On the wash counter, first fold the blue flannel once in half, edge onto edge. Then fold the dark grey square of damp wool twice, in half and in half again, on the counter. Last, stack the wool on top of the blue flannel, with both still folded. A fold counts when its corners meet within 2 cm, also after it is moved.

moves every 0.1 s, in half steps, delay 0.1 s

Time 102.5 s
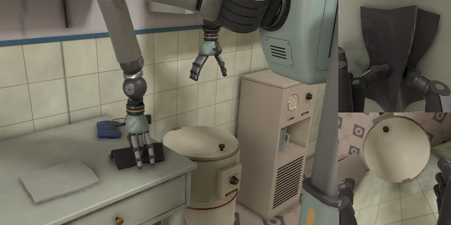C520 R544588603500600500407500464126t500425645i523574647m500574647r477574647e607490569 L473633505500600499453501588005t500514643i523416643m500492644r477423645e460493474

L502490499t500494498m500510496
L504482499500496500500t500494498
L507466499500490500500
L510456502500484500500t500493498m500510496
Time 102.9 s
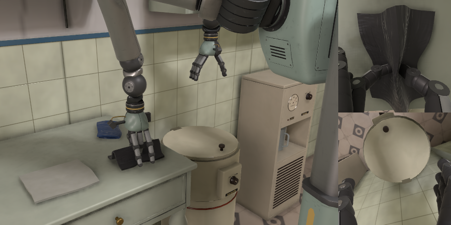C520 R544588604500600499407500464126t500425645i523574647m500574647r477574647e607490569 L474629505501600499450501587004t500514643i523416643m500492644r477423645e460490471

L510458502500480500500
L513462502500478500500m500511496
L517466504499474498500
L520468504497472497500t500493497
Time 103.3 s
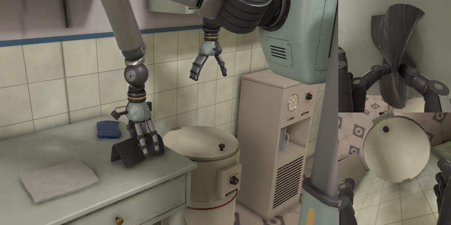C520 R544588603500600500407500464126t500425645i523574647m500574647r477574647e607490569 L476621506501600499436502577004t500514644i523416643m500492645r477423645e460486467

L522472504497470497500t500492497m500512495
L527478501497470497500
L530480504497470497500
L527484503497474497500
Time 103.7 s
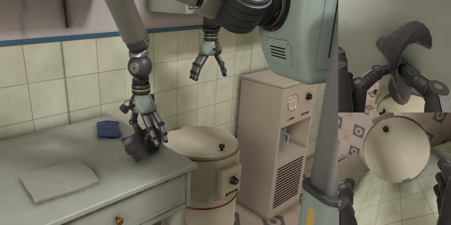C520 R544588603500600499407500464126t500425645i523574647m500574647r477574647e607490569 L481616507504600497421505561004t500514644i523416643m500492645r477423645e461484466

L517492501
L507496499500496500500
hold
hold
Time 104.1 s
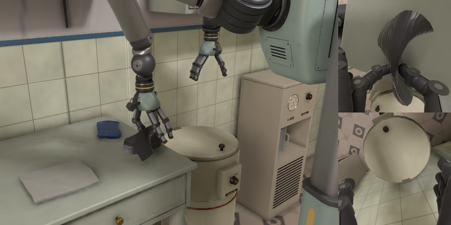C520 R544588604500600499407500464126t500425645i523574647m500574647r477574647e607490569 L483615507505600497417506555004t500514644i523416643m500492645r477423645e461484466

hold
hold
hold
hold
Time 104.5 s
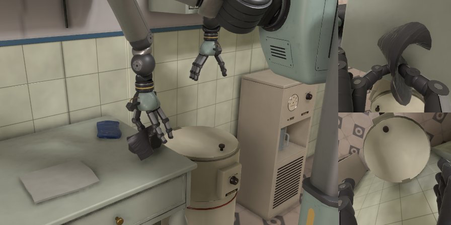C520 R544588603500600500407500464126t500425645i523574647m500574647r477574647e607490569 L483615507505600497417506555004t500514644i523416643m500492645r477423645e461484466

hold
hold
hold
hold
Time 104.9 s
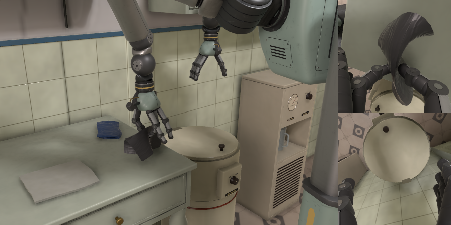C520 R544588603500600500407500464126t500425645i523574647m500574647r477574647e607490569 L483615507505600497417506556004t500514644i523416643m500492645r477423645e461484466

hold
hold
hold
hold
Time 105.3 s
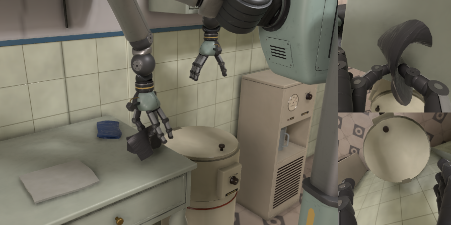C520 R544588603500600500407500464126t500425645i523574647m500574647r477574647e607490569 L483615507505600497417506556004t500514644i523416643m500492645r477423645e461484466

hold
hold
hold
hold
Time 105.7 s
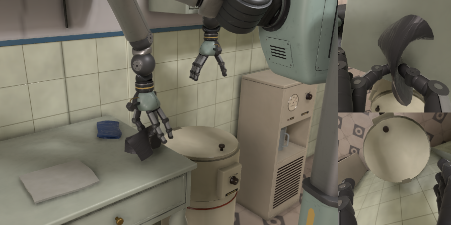C520 R544588603500600500407500464126t500425645i523574647m500574647r477574647e607490569 L483615507505600497417506556004t500514644i523416643m500492645r477423645e461484466

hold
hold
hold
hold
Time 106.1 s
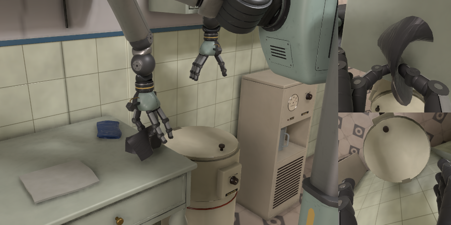C520 R544588603500600500407500464126t500425645i523574647m500574647r477574647e607490569 L483615507505600497417506556004t500514644i523416643m500492645r477423645e461484466

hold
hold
L517496504500484500500
L530494511500468500500
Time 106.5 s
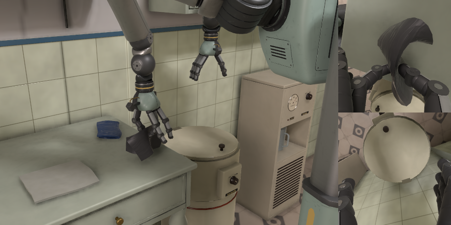C520 R544588603500600500407500464126t500425645i523574647m500574647r477574647e607490569 L484615508505600497415506552004t500514644i523416643m500492645r477423645e461484466

L537494513500460500500
L536496514500460500500
L530498511500462500500
L529496509502462499500
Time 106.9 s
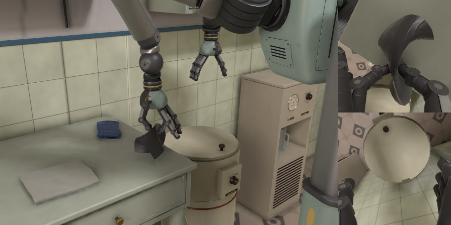C520 R544588604500600499407500464126t500425645i523574647m500574647r477574647e607490569 L491614511506600498403506525004t500514644i523416643m500492645r477423645e461485470

L528496508502462499500
L526498509502464499500
L525498507502464499500
L524498506500462497500
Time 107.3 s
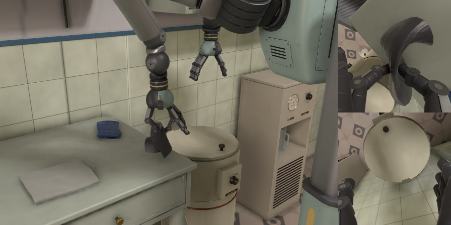C520 R544588603500600500407500464126t500425645i523574647m500574647r477574647e607490569 L496614513507600500400507497004t500514644i523416643m500492645r477423645e461487472

L522498504500462497500
L521500506502462496500
L520504504502462496500
L520504501502462496500
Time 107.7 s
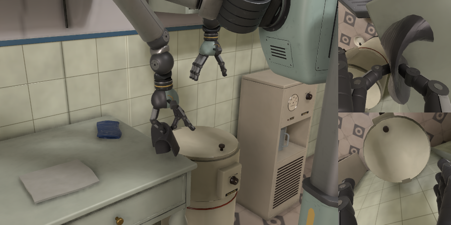C520 R544588604500600499407500464126t500425645i523574647m500574647r477574647e607490569 L500614514509600503405509471004t500514644i523416643m500492645r477423645e461488472

L517504501503462495500
L514506501505464496500e499506498
L509508498503468495500e500500500
L502510493506474492500e494506478
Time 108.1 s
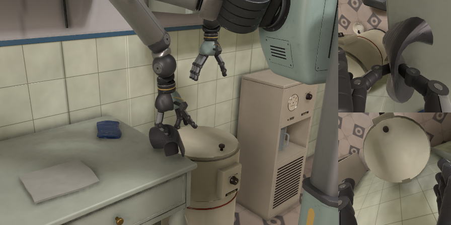C520 R544588603500600500407500464126t500425645i523574647m500574647r477574647e607490569 L503616515511599507417513446004t500514644i523416643m500492645r477423645e460490471

L483516480509486487500e484526427
L470520468512496484500t500492497e484542392
L462522462512500484500e489554374
L462522462512500487500m500513494e501558385
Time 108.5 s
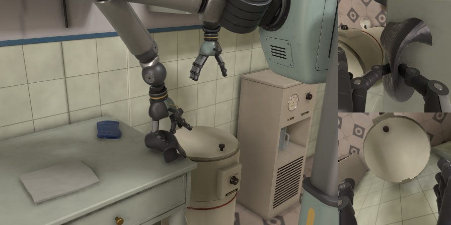C520 R544588603500600500407500464126t500425645i523574647m500574647r477574647e607490569 L497621510522596517424527440004t500513643i523416643m500492645r477423645e457498449

L464520465511500488500e509542413
L467516468508500491500e509512450
L467512471506500492500t500492497
L468512469505500493500
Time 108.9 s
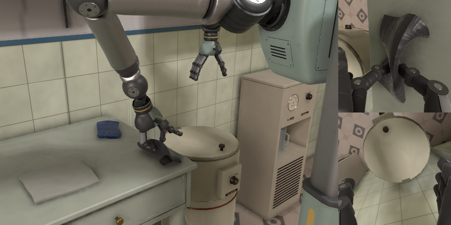C520 R544588603500600500407500464126t500425645i523574647m500574647r477574647e607490569 L490625503530592524427538443004t500513643i523416643m500491646r477423645e458501436

L479506479503500495500
L492502488
hold
hold
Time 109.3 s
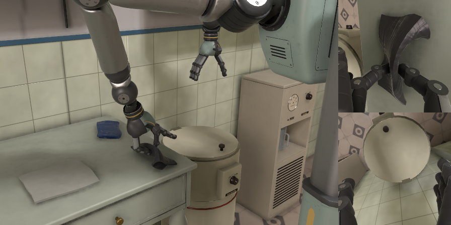C520 R544588603500600500407500464126t500425645i523574647m500574647r477574647e607490569 L487626501532591525428541443004t500513643i523416643m500491646r477423645e459499437

hold
hold
L495506491505500506500
L486514483511500509500
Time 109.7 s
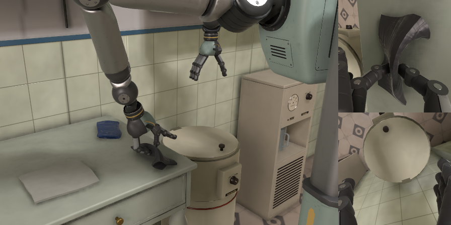C520 R544588604500600499407500464126t500425645i523574647m500574647r477574647e607490569 L486627500531592526428540444004t500513643i523416643m500491646r477423645e459498437

L483516480512500511500
L482512479511500509500
L482508479507500508500
L479506481502500509500
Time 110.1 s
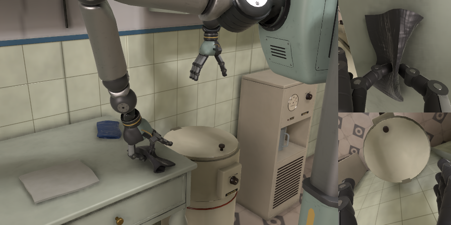C520 R544588603500600500407500464126t500425645i523574647m500574647r477574647e607490569 L482630496525591533425540447004t500513643i523416643m500491646r477423645e459496437

L477504480501500507500
L480502480500500506500
L488500486
hold
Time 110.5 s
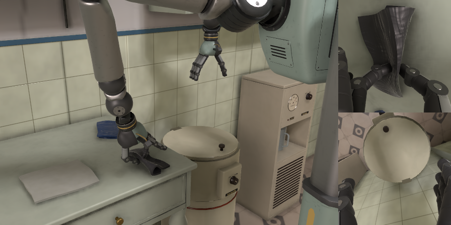C520 R544588603500600499407500464126t500425645i523574647m500574647r477574647e607490569 L477631493521592533424537447004t500513644i523416643m500491646r477423645e459495437

hold
hold
L502500499495498504500t500495498i500497498m500510495r500497499
L500498497489498509500t500509501i500488492m500493500r500489494
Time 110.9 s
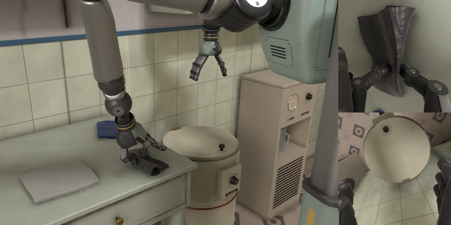C520 R544588603500600500407500464126t500425645i523574647m500574647r477574647e607490569 L477631493520593532424535446004t500513644i523416643m500491645r477422645e459495437

L497498497484498512500t500525502i500483487m500473502r500484491
L496498495479498513500t500530501i500485489m500466502r500482489
L495496494481498511500i500492494r500484489
L492498491479498510500t500518499i500495496r500490492
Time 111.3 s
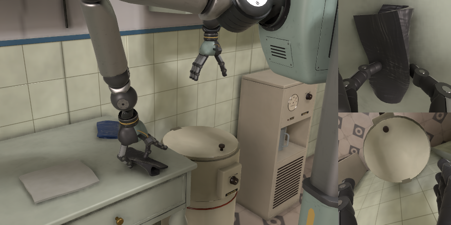C520 R544588603500600499407500464126t500425645i523574647m500574647r477574647e607490569 L475631492511598519422521441057t500537645i523402633m500462647r477402633e459496438

L492498491481498509500t500511499i500496496e497530503
L488498489481498509500t500504500i500496497
L485496486485500507500i500497497r500498498
L483496483490500506500t500499500r500497497
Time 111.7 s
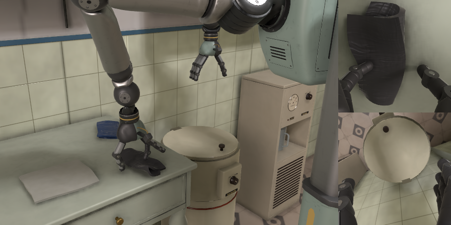C520 R544588603500600500407500464126t500425645i523574647m500574647r477574647e607490569 L472631489505600506422508438071t500546645i523399631m500457647r477400631e458501438

L480496480494500505500
L479496479495500504500t500499500
L476496478
L476498478m500501499
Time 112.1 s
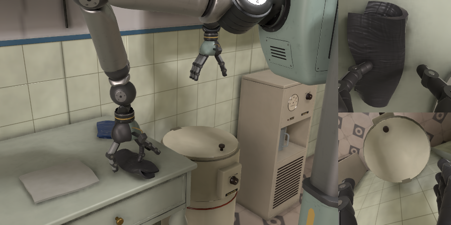C520 R544588603500600500407500464126t500425645i523574647m500574647r477574647e607490569 L467631485503600502421503438071t500545645i523397629m500456647r477399631e458498439

L476496478
L479494479
L481484482m500501500
L487470485
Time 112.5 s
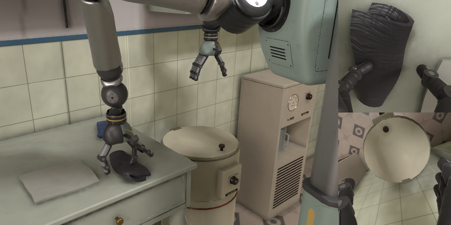C520 R544588603500600500407500464126t500425645i523574647m500574647r477574647e607490569 L462630481503600502421504438070t500545645i523397629m500457646r477399631e459493440

L492450491
L495440491e516434515
L499458496m500499500e510456512
L502484499
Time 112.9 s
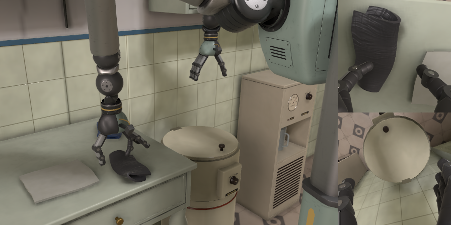C520 R544588604500600499407500464126t500425645i523574647m500574647r477574647e607490569 L460620480503600502421503438070t500545645i523397629m500458646r477399631e462480443

hold
hold
hold
hold
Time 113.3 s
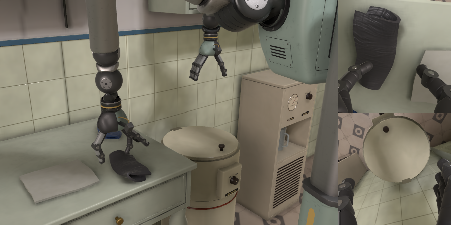C520 R544588603500600499407500464126t500425645i523574647m500574647r477574647e607490569 L460620480503600502421504438070t500545645i523397629m500457646r477399631e462480443

L507498505501484502500t500503500m500497500
L509498511501468502500t500507500m500493500
L509498513500464500500t500510500m500490500
L508498512500462500500t500512500m500489500
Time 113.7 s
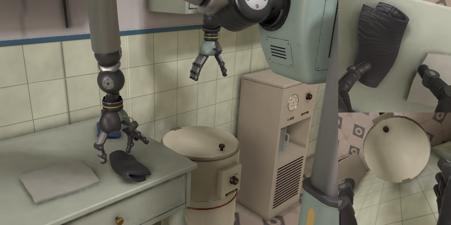C520 R544588603500600499407500464126t500425645i523574647m500574647r477574647e607490569 L461620481502600503431503427078t500548645i523397629m500453646r477399631e462481442

L508498512500462500500t500512500m500488500
L509498511500462500500t500512500m500489500
L508500509500462500500m500492500e496516498
L508500509500464500500
